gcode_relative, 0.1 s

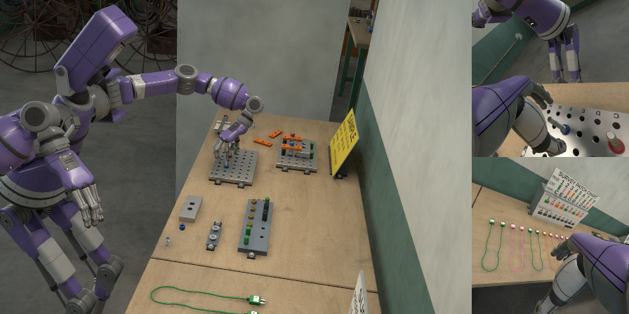R 375 -406 318, 0 0 -100, 92 -38 0, 96, tips 15 -12 123, 21 106 124, 4 106 125, -13 107 122. L 464 394 83, 0 0 -100, 62 79 0, 67, tips 15 -7 124, 24 -90 125, 6 -88 125, -10 -40 66. Base. Camera 939 -1139 954, -24 84 -48, 95 31 7

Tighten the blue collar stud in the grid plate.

T2 G91 G1 X0.1 Y-0.2 Z-0.4 A-0.1 B-0.3 C11.8 S43.1
T2 M100 (thumb) 0.0 -2.1 0.1
T2 M100 (index) 0.0 2.6 -0.2
T2 M100 (middle) 0.0 4.0 0.0
